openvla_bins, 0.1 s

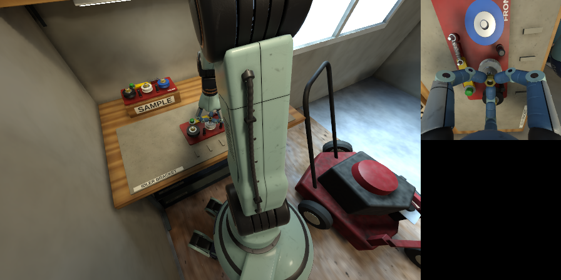R 0 -86 693, 1 60 80, -12 80 -59, 16, tips 0 -17 131, 13 8 130, -14 8 130. Base. Camera 574, 0 -60 -80

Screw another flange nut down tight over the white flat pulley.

128 129 129 128 128 128 2 128 128 128 128 128 128 128 128 128 128 128 128
